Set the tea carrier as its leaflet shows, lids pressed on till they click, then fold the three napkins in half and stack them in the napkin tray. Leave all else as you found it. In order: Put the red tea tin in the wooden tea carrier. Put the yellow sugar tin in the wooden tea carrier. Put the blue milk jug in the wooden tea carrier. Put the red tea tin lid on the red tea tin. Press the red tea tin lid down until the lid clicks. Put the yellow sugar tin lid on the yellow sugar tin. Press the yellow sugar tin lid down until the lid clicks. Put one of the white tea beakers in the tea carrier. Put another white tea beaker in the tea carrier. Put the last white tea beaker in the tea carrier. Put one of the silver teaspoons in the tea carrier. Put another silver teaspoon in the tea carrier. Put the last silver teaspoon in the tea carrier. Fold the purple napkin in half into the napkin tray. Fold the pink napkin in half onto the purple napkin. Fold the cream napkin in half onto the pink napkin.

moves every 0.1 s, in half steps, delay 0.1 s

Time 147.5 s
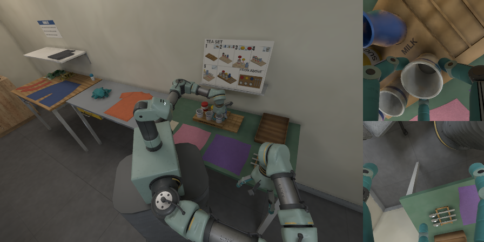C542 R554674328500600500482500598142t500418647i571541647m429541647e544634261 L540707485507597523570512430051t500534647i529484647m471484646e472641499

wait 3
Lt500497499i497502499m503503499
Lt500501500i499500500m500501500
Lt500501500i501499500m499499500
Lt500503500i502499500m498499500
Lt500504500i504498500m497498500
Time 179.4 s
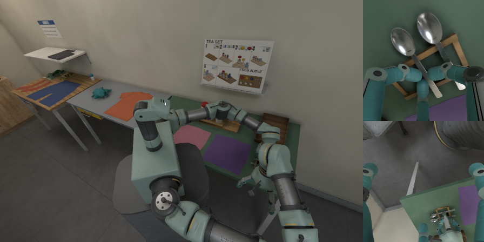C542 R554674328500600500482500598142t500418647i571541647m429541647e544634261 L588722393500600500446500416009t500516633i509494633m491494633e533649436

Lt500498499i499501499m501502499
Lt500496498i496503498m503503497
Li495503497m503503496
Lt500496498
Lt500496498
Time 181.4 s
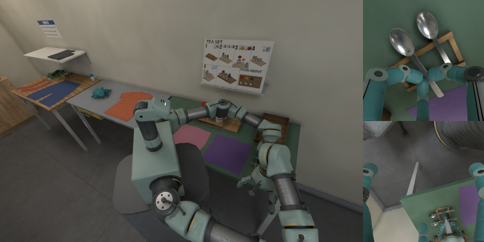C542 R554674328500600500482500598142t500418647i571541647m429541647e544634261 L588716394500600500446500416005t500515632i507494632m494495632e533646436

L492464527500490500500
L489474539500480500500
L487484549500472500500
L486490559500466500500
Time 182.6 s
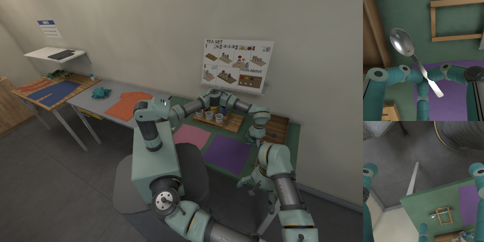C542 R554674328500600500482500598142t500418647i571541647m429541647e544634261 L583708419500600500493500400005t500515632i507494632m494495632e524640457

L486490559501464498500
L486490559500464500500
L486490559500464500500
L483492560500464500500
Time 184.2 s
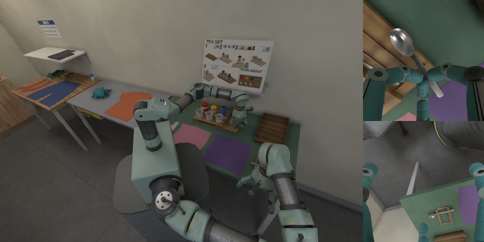C542 R554674328500600500482500598142t500418647i571541647m429541647e544634261 L568709464501600501572500430005t500515632i507494632m494495632e501643484

L472506560503466499500
L477506553503472499500
L483508543500480500500
L489512532500488500500
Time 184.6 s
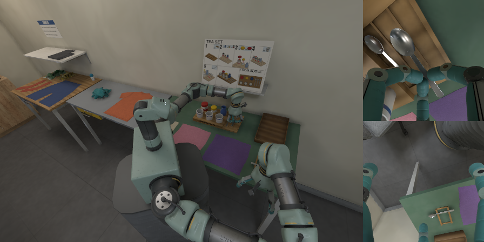C542 R554674328500600500482500598142t500418647i571541647m429541647e544634261 L564710474501600502584500445005t500515632i507494632m494495632e495644488

L495516524500492500500
L496520520
L498522516
L499520513
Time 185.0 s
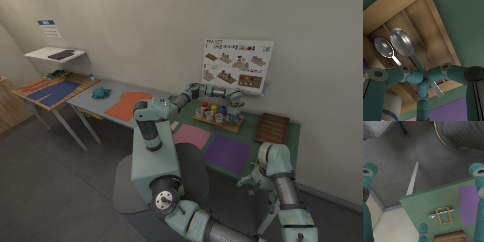C542 R554674328500600500482500598142t500418647i571541647m429541647e544634261 L563714479501600502586500449005t500515632i507494632m494495632e493646489

L499516508
L500512504
L499512502
L498512499
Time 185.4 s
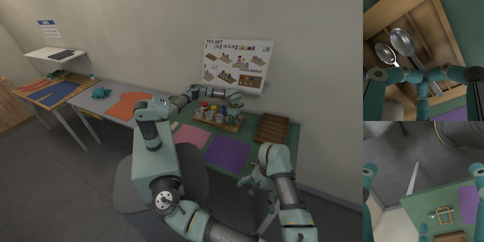C542 R554674328500600500482500598142t500418647i571541647m429541647e544634261 L564717480501600502586500449005t500515632i507494632m494495632e493648489

L498510499
hold
L498500499t500496498m503502498
hold
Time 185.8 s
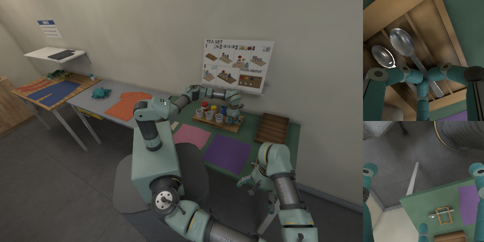C542 R554674328500600500482500598142t500418647i571541647m429541647e544634261 L564719481501600502586500449005t500515632i507494632m494495632e494649489

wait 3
L499496497
hold
hold
L499496497
L500496496t500497498i498502498m502502498
Lt500499500i499501500m501501500
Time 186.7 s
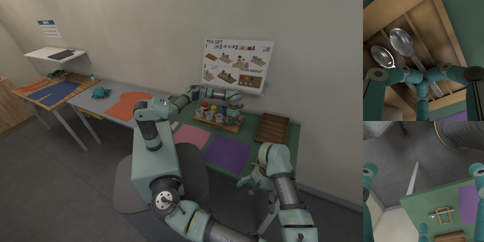C542 R554674328500600500482500598142t500418647i571541647m429541647e544634261 L564719480501600502586500449005t500515632i507494632m494495632e494649489

Lt500501500i501500500m499500500
Lt500502500i502499500m498499500
hold
Li502499500m497498500
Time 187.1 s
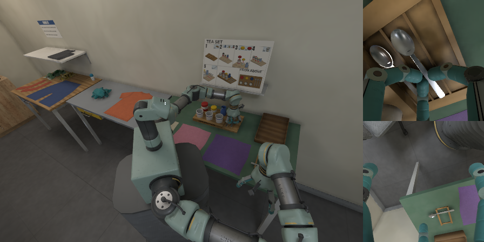C542 R554674328500600500482500598142t500418647i571541647m429541647e544634261 L564719480501600502586500449008t500516632i509494632m493494632e494649489

Lt500502500i505498500m493497500
Lt500501500
Li504498501
Li502499501
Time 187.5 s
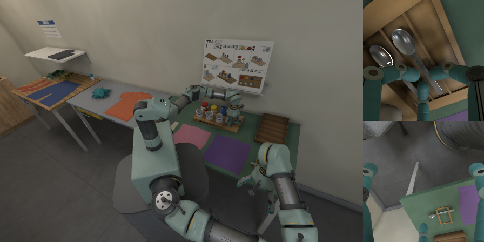C542 R554674328500600500482500598142t500418647i571541647m429541647e544634261 L564719480501600502586500449016t500518632i513492632m487492632e494649489

Lm499500500
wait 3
L499488497
L500478496i501500500m499500500
L499470491
L501466487t500501500i502499500m498499500
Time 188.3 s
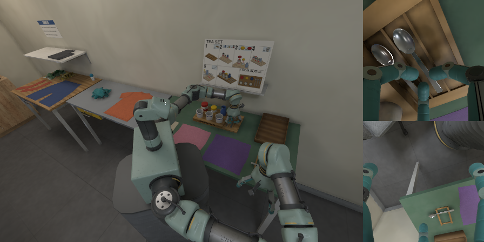C542 R554674328500600500482500598142t500418647i571541647m429541647e544634261 L564717480501600502586500449018t500518632i515491633m485492632e494649489

L504464478500502500500
L508464469500504500500t500502500
L511468455500510500500
L511476444500518500500i501499500m499499500
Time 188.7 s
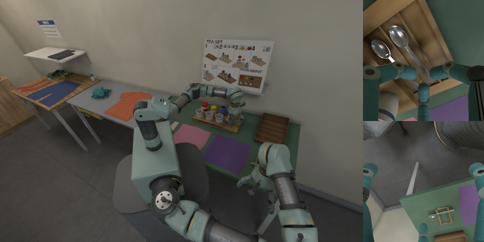C542 R554674328500600500482500598142t500418647i571541647m429541647e544634261 L565712476501600502585500448022t500519632i516491633m484491632e495646488

L514482430500528500500
L515486422500536500500t500501500i501499500m499499500
L518488415500540500500i501500500
L518488415500542500500i501500500m499499500
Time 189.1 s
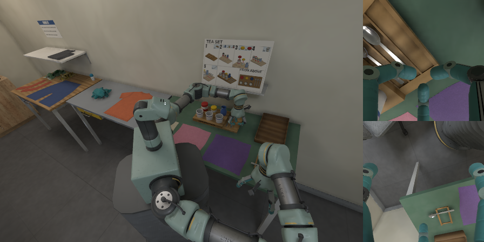C542 R554674328500600500482500598142t500418647i571541647m429541647e544634261 L568709464501600502576500435024t500520632i517490633m483490633e499644485

L519488413500542500500
L519488413500542500500t500501500i501499500
L519488413500540500500m499500500
L519488413499540502500t500501500i501499500
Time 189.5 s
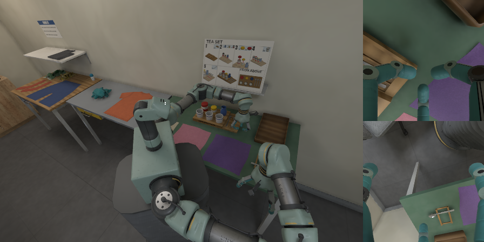C542 R554674328500600500482500598142t500418647i571541647m429541647e544634261 L572708450501600501557500418026t500521632i518489633m482489633e506642480

L519488413499542502500m499500500
L518490415500542500500
L515494418500542500500
L514498422498540499500
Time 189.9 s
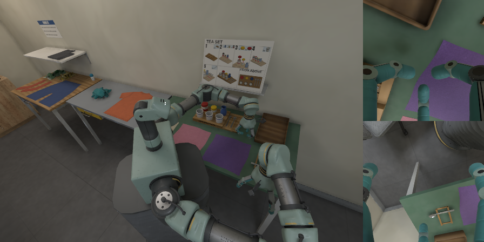C542 R554674328500600500482500598142t500418647i571541647m429541647e544634261 L575706435501600501535501406027t500521632i519489633m481489633e514641472

L510502425498540499500
L509506428498542499500
L509508428500542500500
L508508430500542500500
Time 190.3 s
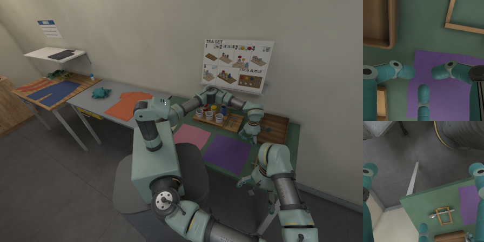C542 R554674328500600500482500598142t500418647i571541647m429541647e544634261 L578707422501600500511500401028t500521632i519489633m481489633e520640464

L509506428500540500500
L509506428500540500500
L509506428500542500500
L509508428500542500500
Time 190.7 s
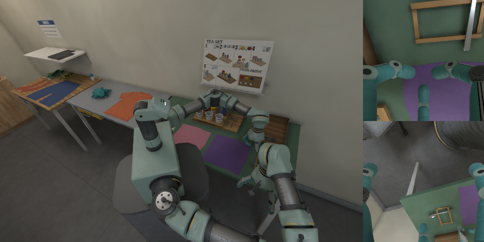C542 R554674328500600500482500598142t500418647i571541647m429541647e544634261 L580709410501600500487501401028t500521632i519489633m481489633e525640456

L509508428500542500500
L508508430500540500500
L508506435498538499500e522512444
L506506442498534499500e520516448
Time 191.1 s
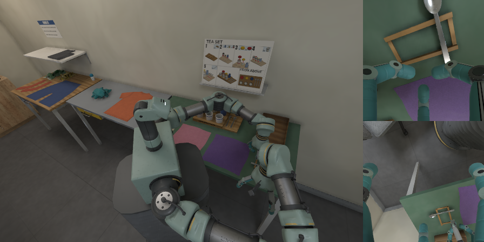C542 R554674328500600500482500598142t500418647i571541647m429541647e544634261 L582711397500600501463501407028t500521632i519489633m481489633e530641446

L506508453498526499500
L503514465500518500500
L502522473500510500500
L502528479
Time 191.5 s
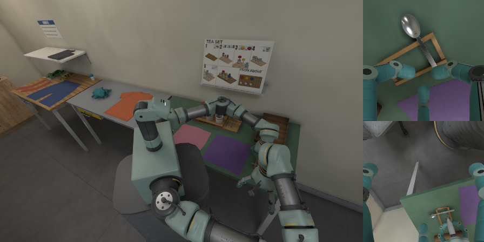C542 R554674328500600500482500598142t500418647i571541647m429541647e544634261 L583713389500600500449500414028t500521632i519489633m481489633e532643438

L500530483
L501528487
L499518491
hold
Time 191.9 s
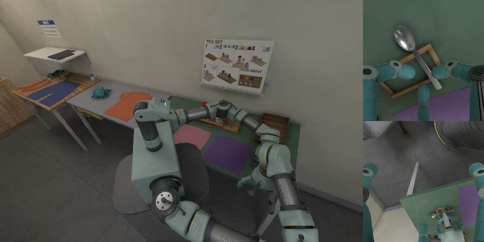C542 R554674328500600500482500598142t500418647i571541647m429541647e544634261 L584718386500600500448500415028t500521632i519489633m481489633e533646435

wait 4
L497498503
L496498505
hold
hold
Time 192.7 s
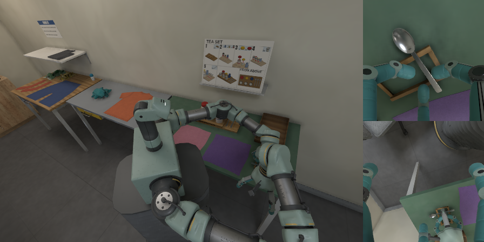C542 R554674328500600500482500598142t500418647i571541647m429541647e544634261 L584719386500600500448500415028t500521632i519489633m481489633e533647434

hold
L497504501
L499508502
L497512501
L497510501
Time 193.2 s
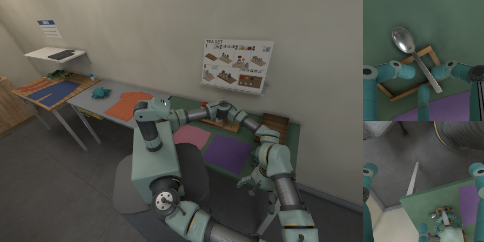C542 R554674328500600500482500598142t500418647i571541647m429541647e544634261 L584720386500600500448500415028t500521632i519489633m481489633e533648434

L497506501
L497504501
hold
L497500501
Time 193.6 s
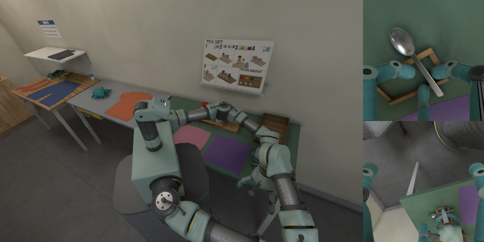C542 R554674328500600500482500598142t500418647i571541647m429541647e544634261 L584721386500600500448500415027t500521632i519489633m481489632e533649434

hold
Lm499499501
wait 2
Lt500495501i496503500m504502501
hold
Li496503500
Lt500496500i495503500m504502501
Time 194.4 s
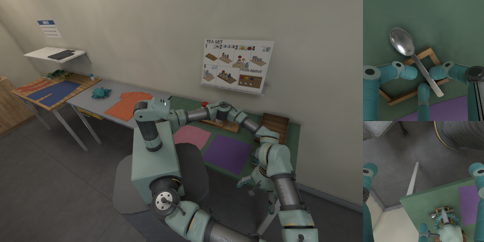C542 R554674328500600500482500598142t500418647i571541647m429541647e544634261 L584721386500600500448500415020t500517633i516491633m484491632e533649434

Lt500496500i495503500m504503500
Lt500496500i495503500m504503500
Lt500501499i495503499m505503499
Li500500499
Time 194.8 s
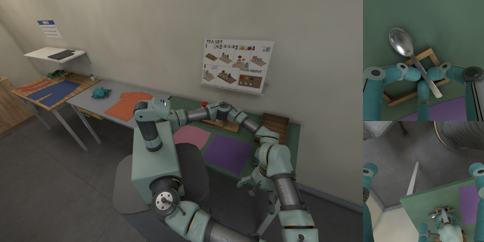C542 R554674328500600500482500598142t500418647i571541647m429541647e544634261 L584722386500600500448500415011t500514634i511494633m488493633e533649434

Lm505503499
Lm504503500
Lm504503500
Lm504503500
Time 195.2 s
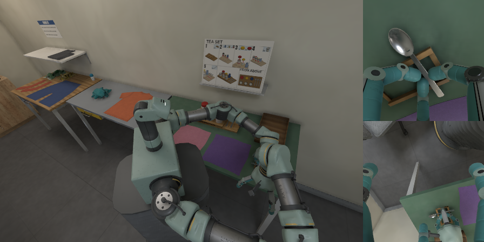C542 R554674328500600500482500598142t500418647i571541647m429541647e544634261 L584722386500600500448500415009t500516633i511493632m493495633e533649434

Lt500497499i497502499m502502498
Lt500496498i495503497m503503496
hold
Lt500495498
hold
Lt500496498
hold
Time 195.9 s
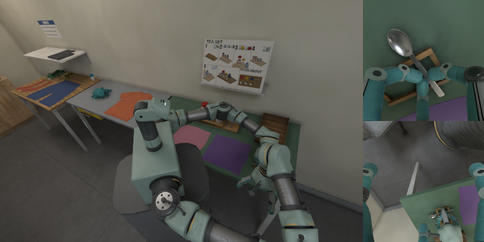C542 R554674328500600500482500598142t500418647i571541647m429541647e544634261 L584722386500600500448500415006t500515632i509494631m495495632e533649434

hold
L497492501
L497486501
L497482501
L497480501
L497480501
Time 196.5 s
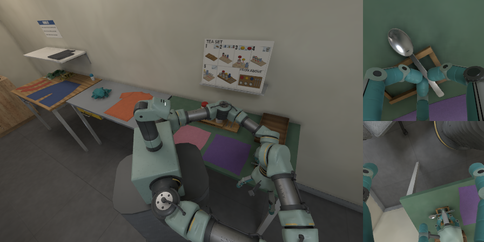C542 R554674328500600500482500598142t500418647i571541647m429541647e544634261 L584720386500600500448500415005t500515632i508494631m495495632e533648434

L497480501
L497484503
hold
hold
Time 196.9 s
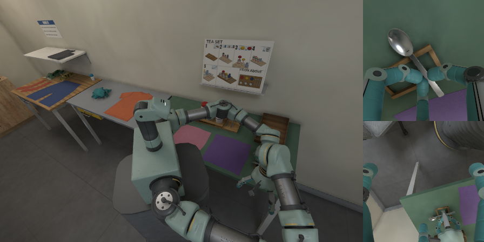C542 R554674328500600500482500598142t500418647i571541647m429541647e544634261 L584718386500600500448500415005t500515632i508494631m495495632e533646434

hold
L496482505
L496468511
L496460520500496500500
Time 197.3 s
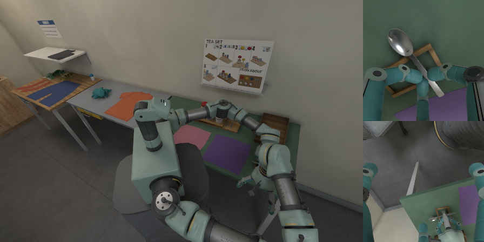C542 R554674328500600500482500598142t500418647i571541647m429541647e544634261 L584717386500600500448500415005t500515632i508494631m495495632e533645435

L495464528500490500500
L497472542500480500500
L496482554500474500500
L497488563500468500500
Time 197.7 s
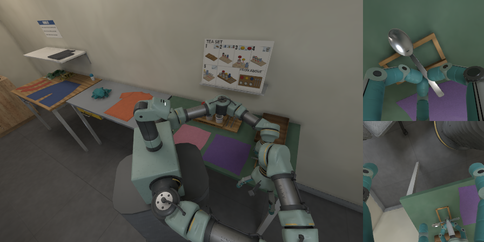C542 R554674328500600500482500598142t500418647i571541647m429541647e544634261 L583711390500600500453500412005t500515632i508494631m495495632e532641438

L497490568500466500500
L496490569500464500500
L495490567500464500500
L495490567501464498500
